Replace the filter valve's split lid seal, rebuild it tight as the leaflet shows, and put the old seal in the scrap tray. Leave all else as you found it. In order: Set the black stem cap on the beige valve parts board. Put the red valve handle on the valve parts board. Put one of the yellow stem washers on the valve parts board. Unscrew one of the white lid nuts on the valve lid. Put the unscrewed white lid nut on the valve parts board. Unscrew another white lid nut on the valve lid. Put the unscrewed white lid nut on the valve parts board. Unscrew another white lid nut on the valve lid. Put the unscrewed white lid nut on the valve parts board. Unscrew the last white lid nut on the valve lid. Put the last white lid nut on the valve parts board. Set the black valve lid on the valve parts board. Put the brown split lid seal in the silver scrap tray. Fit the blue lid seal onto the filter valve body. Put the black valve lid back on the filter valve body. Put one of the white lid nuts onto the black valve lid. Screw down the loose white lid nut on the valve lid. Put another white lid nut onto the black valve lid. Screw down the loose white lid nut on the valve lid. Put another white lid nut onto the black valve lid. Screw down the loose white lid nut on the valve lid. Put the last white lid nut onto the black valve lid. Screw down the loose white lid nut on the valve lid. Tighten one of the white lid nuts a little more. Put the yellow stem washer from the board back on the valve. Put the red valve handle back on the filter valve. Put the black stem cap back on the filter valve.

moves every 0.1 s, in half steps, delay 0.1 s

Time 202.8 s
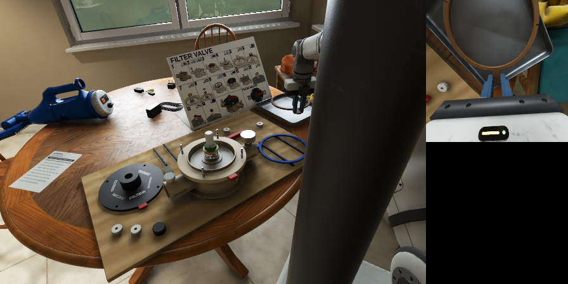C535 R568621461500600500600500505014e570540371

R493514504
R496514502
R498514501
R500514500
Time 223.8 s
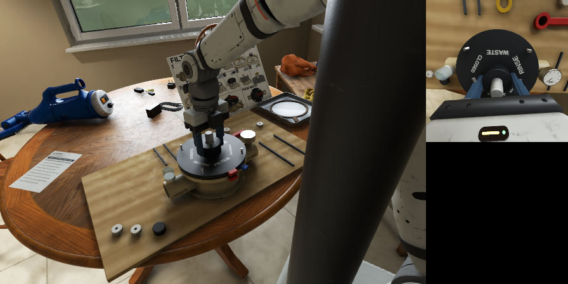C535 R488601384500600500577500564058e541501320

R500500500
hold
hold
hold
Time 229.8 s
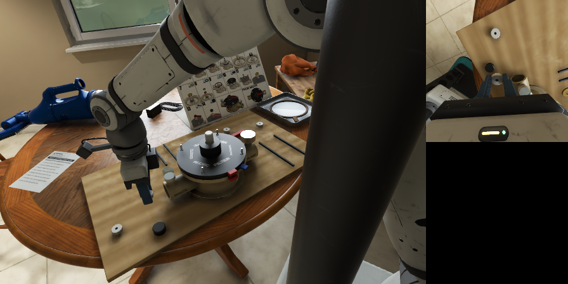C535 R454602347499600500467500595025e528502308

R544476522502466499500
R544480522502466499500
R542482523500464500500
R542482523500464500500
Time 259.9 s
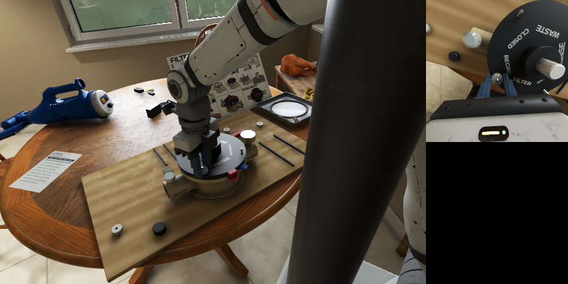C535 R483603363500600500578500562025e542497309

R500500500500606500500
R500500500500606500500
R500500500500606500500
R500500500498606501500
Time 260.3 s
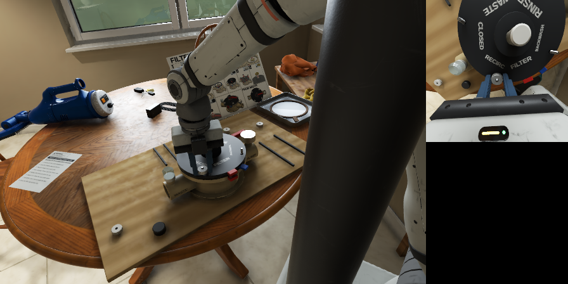C535 R483603363500600500599500487025e542497309

R500500500498606501500
R500500500498606501500
R500500500498604501500
R500500500497604499500
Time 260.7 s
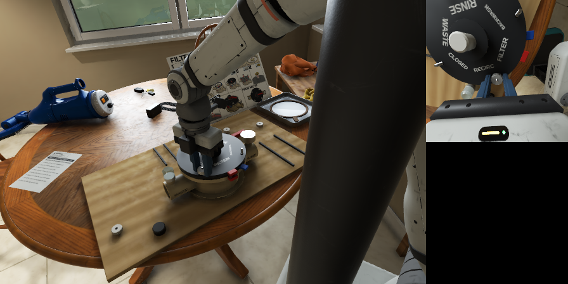C535 R483603363500600500568500427025e542497309

R500500500497606499500
R500500500499606498500
R500500500499606498500
R500500500498606501500
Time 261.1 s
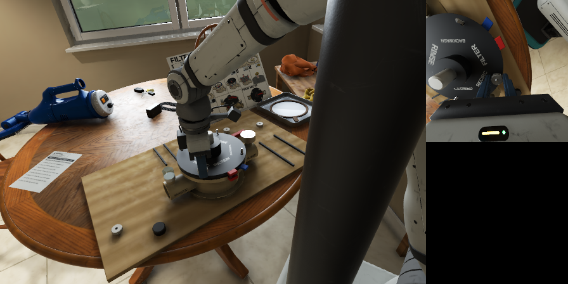C535 R483603363500600500495500400025e542497309

R500500500498598501500
R500500500498560501500
R500500500498522501500
hold
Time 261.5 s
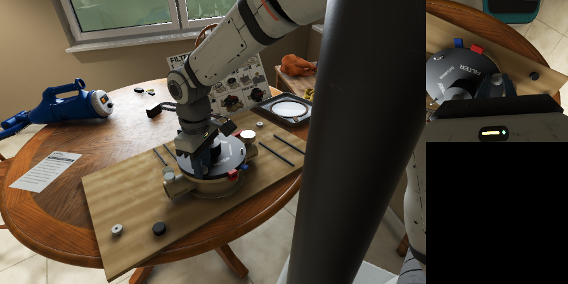C535 R483603363500600501450501413025e542497309

hold
R500500500498500501514
R500500500498500501511
hold
hold
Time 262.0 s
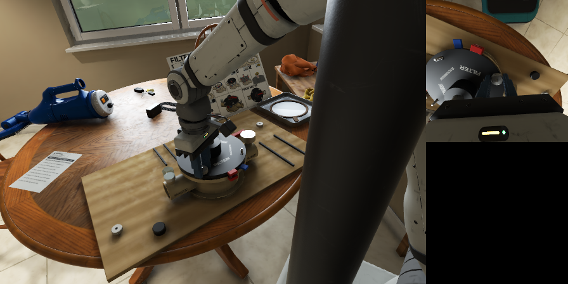C535 R483603363500600500450500413035e542497309

hold
R500500500
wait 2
R500478500500486500507
R501456502500472500500
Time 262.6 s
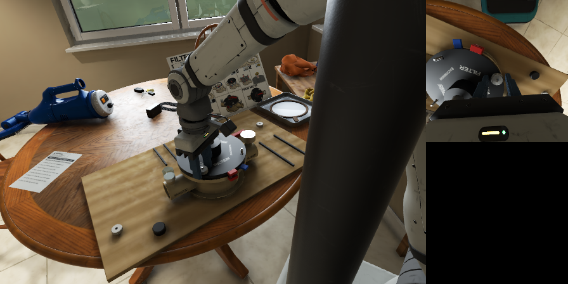C535 R483601363500600500453500411039e543497309

R501446506500466500500
R501446511500464500500
R504448520500462500500
R506450528500462500500
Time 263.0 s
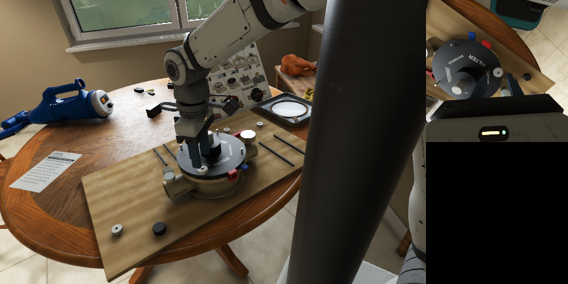C535 R483591365500600500475500403043e546496307

R507460539500464500500
R509470547502464499500
R511480553502464499500
R510488556500462500500
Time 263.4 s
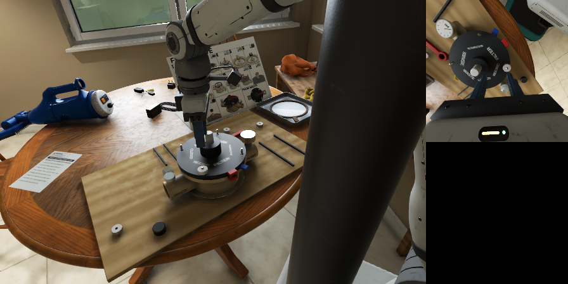C535 R485582374500600500503500400043e546497310

R512496557500462500500
R512500557500464500500
R511504555500464500500
R510510556502464499500
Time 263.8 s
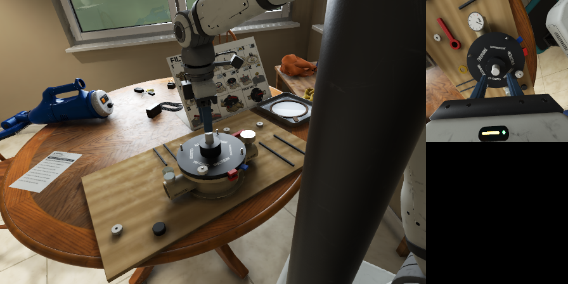C535 R488582386500600499531499405043e543500318

R510514556502462499500
R511514555500462500500
R511516555501464502500
R511518555503464501500
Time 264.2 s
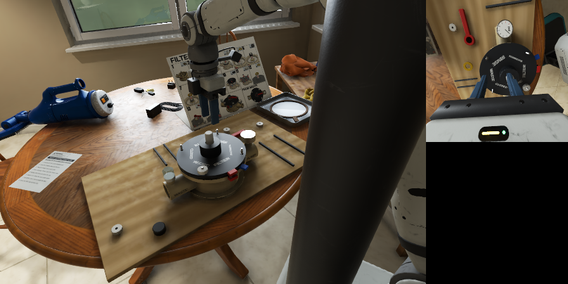C535 R490584399500600499557499418043e541504326

R511520553502464499500
R511522553500464500500
R511524551500462500500
R511526551502462499500
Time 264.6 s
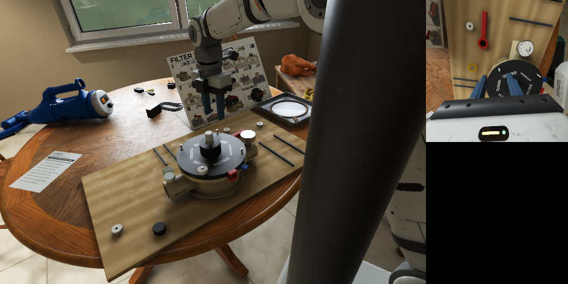C535 R492590412500600499580500439043e539510335

R510528552502464499500
R510528552501464502500
R510528549501464502500
R509530547502464499500
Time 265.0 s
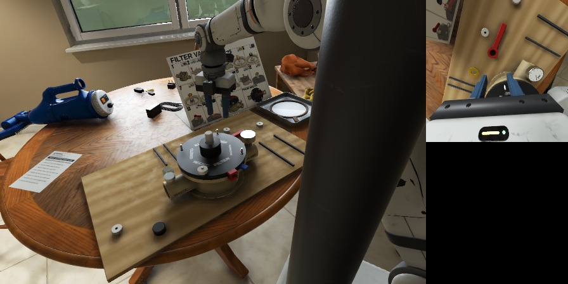C535 R494596423500600500593500464043e538516344

R509532547502462499500
R509534547500462500500
R509534547501464502500
R508536545501464502500
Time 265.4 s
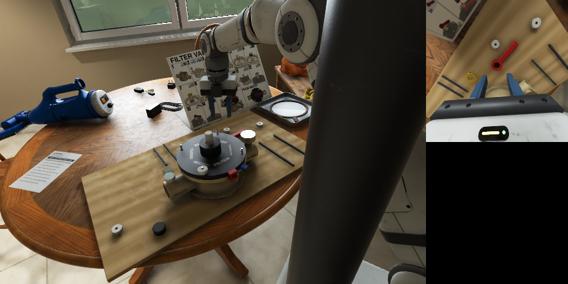C535 R496602432500600500599500488043e537525352

R509536543502464499500
R508540541502464499500
R508544536500462500500
R508546532500464500500
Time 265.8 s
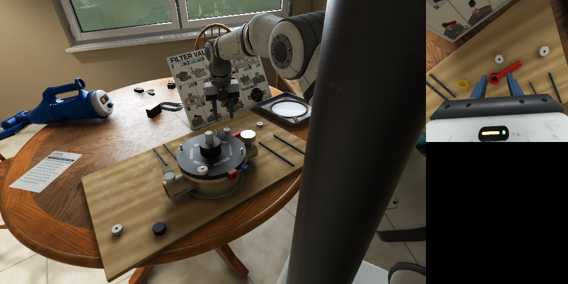C535 R498611441500600500599500516043e536534360

R504546525502466499500
R502542517503470501500
R502524508501482502500
R501508502
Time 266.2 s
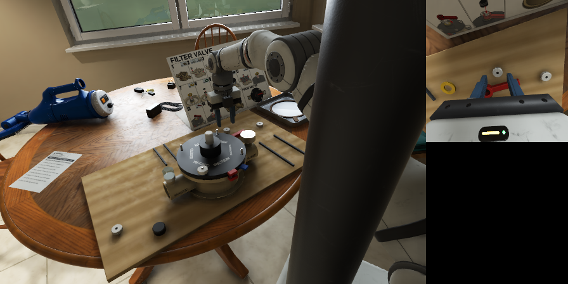C535 R499620446500600500592500540043e536540364

hold
hold
R502508499
R503516501
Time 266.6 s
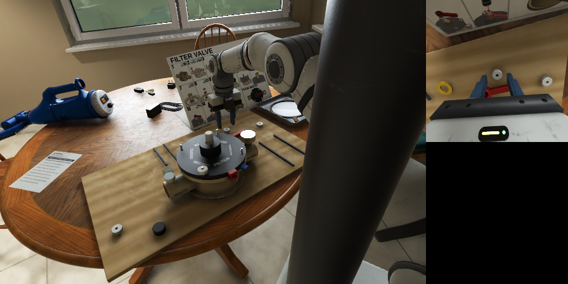C535 R499621446500600500592500540043e536540364

R503522501
R500522500
R500520500
R500516500
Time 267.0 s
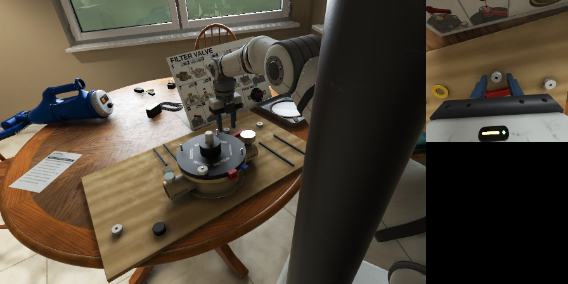C535 R499626446500600500592500540043e535542365

hold
hold
R500498500500502500470
hold
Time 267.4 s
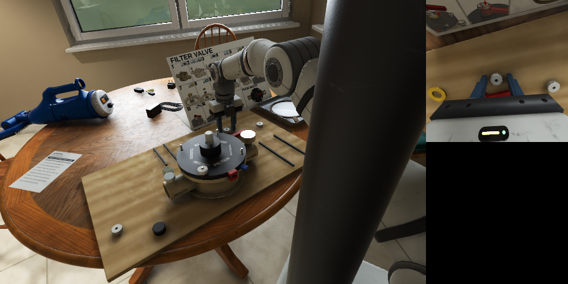C535 R499627446500600500592500540043e535542365

R500500500
hold
hold
hold
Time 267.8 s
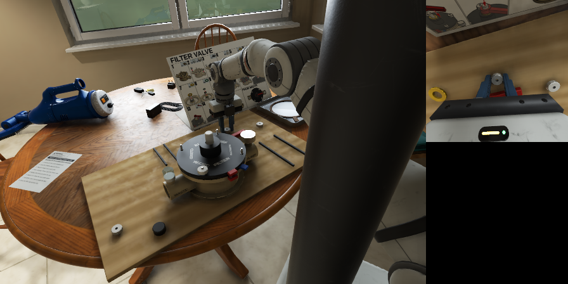C535 R499627446500600500592500539025e535542365

hold
hold
R500484500500484500500
R500470500500470500500
R499462498502464499500
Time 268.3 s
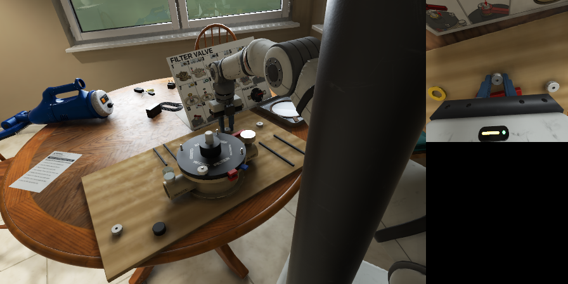C535 R499625447500600500589500547025e536541365

R499464494500464500500
R498464492500464500500
R499464489500464500500
R497466486499464498500
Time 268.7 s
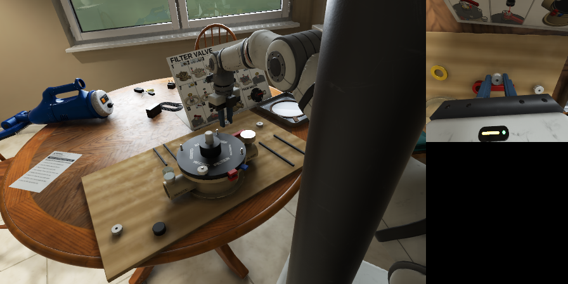C535 R499617445500600500573500569025e536537362

R496466484500464500500
R497468481500464500500
R497470477500464500500
R496472475500464500500
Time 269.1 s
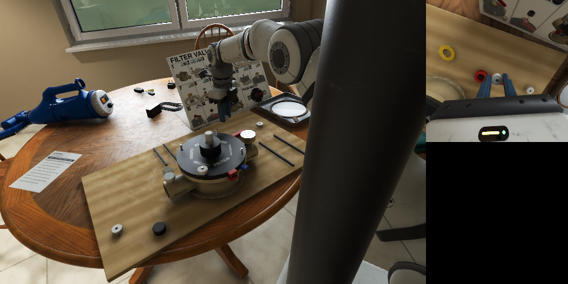C535 R498609441500600500548500588025e536531358

R496472475500464500500
R496474475500464500500
R495476473500464500500
R496478471500464500500
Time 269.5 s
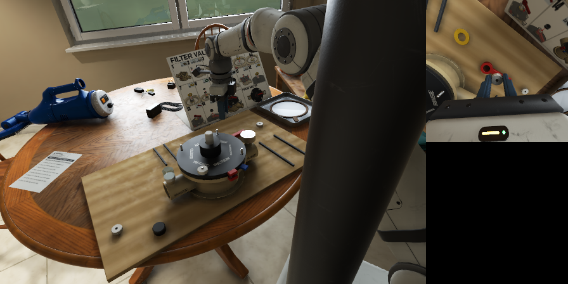C535 R497604436500600500525500597025e537526354

R495478469500464500500
R495480469500464500500
R495480469500464500500
R495482469500464500500
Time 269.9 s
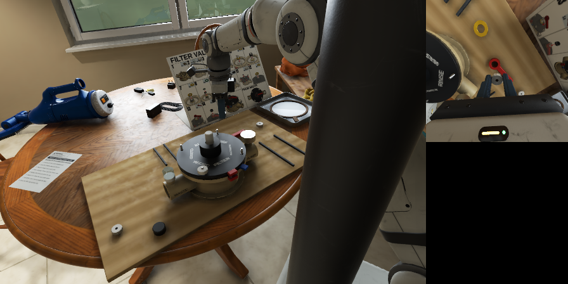C535 R496600429500600500498500600025e538520348

R494484467500464500500
R494484467500462500500
R493484465500462500500
R494488464500464500500
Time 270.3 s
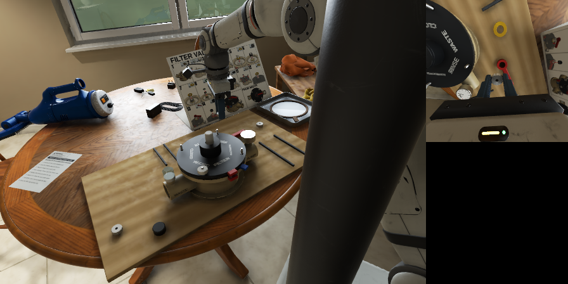C535 R495596421500600500466500594025e538515342

R494488464500464500500
R494490464500464500500
R493492465500464500500
R494494464500464500500
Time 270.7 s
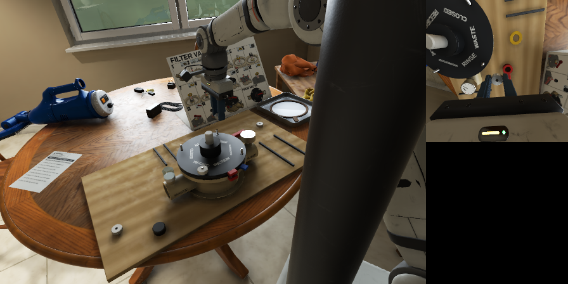C535 R494594413500600500442500581025e539510336

R494498464500464500500
R494504467500466500500
R495510473500468500500
R499508485500480500500
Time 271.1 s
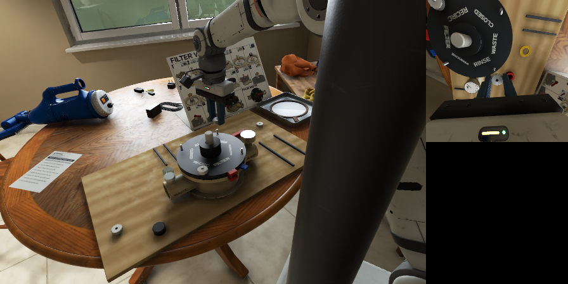C535 R492594407500600500425500566025e540507332

hold
hold
hold
R499510498
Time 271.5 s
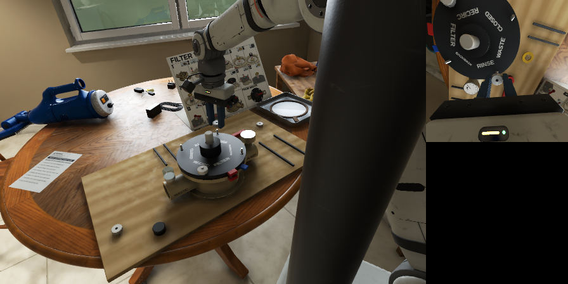C535 R492595406500600500421500561025e540507332

R499518498
R499520498499500498500
R500514500
R498508501
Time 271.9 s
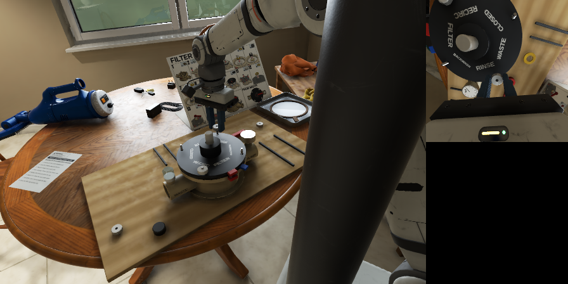C535 R492599405500600500421500561025e539508333

hold
R500500500
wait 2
R500504500
R500510500
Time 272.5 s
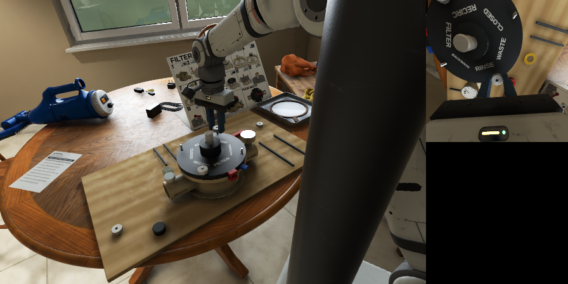C535 R492600406500600500421500561025e539508333

R500512500
R500510500
hold
R500502500500508500500
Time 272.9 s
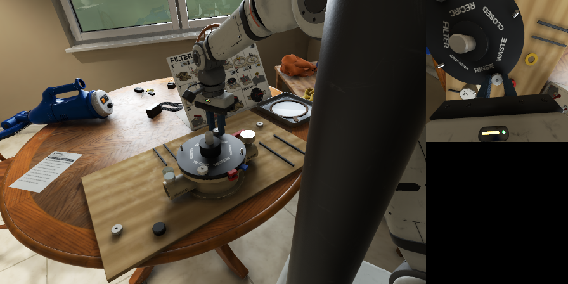C535 R492601405500600500422501562025e539509333

R500502500500544500500
R500502500500584500500
R500502500500604500500
R500502500500608500500
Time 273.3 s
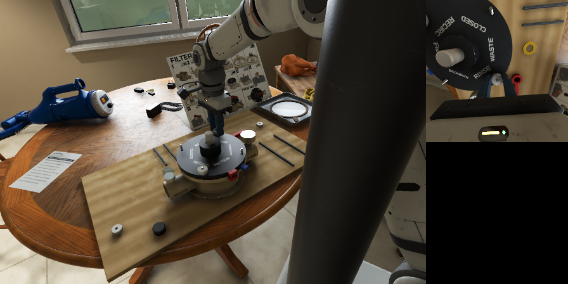C535 R492601405500600500472500596025e539509333

R500502500500608500500
R500502500498608501500
R500502500498608501500
R500502500500606500500
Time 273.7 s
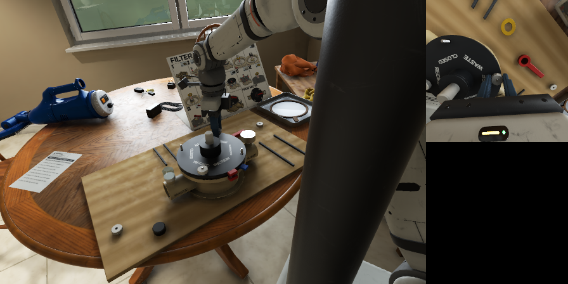C535 R492601406500600500551500586025e539509333

R500502500498606501500
R500502500498606501500
R499502498498606501500
R499502498498608501500
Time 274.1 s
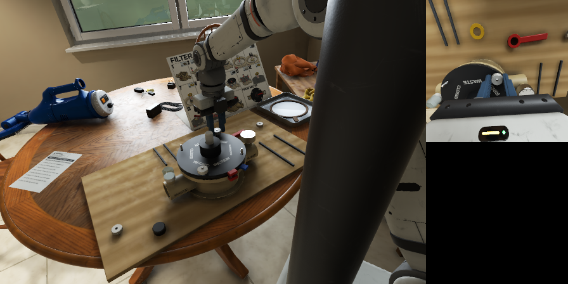C535 R492602406500600501597500524025e539508333

R499502498498608501500
R499502498498606501500
R499502498498606501500
R499502498498606501500
